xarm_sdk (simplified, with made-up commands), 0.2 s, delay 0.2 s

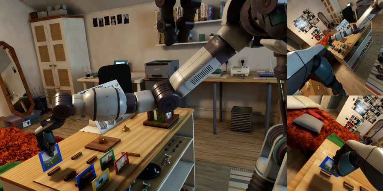R 887 -44 109, 0 0 -100, 94 -33 0, 0, tips 22 48 153, 33 66 154, 9 65 154. L 247 454 572, 0 0 -100, -71 70 0, 119, tips 22 14 152, 30 -130 154, 6 -130 154. Base. Camera 294 758 568, 17 -95 -25, -98 -16 -8
right.set_servo_cartesian([886.6, -44.1, 108.6, 179.8, -0.2, 70.8])
right.set_gripper_position(0)
right.move_thumb(21.5, 48.4, 152.5)
right.move_index(32.7, 65.8, 154.2)
right.move_middle(9.2, 64.9, 153.9)
left.set_servo_cartesian([247.1, 454.0, 571.6, 179.8, 0.2, -134.7])
left.set_gripper_position(850)
left.move_thumb(21.5, 13.7, 151.9)
left.move_index(29.9, -129.6, 153.6)
left.move_middle(5.8, -130.2, 154.5)
base.move(0.0, 0.0, 0.0)

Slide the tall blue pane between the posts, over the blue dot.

right.set_servo_cartesian([886.3, -60.3, 120.9, 180.1, 0.0, 66.4])
right.move_thumb(24.5, 69.2, 144.2)
right.move_index(30.8, 55.8, 150.3)
right.move_middle(7.9, 54.6, 148.9)
left.set_servo_cartesian([247.0, 454.1, 571.9, 179.8, 0.2, -134.7])
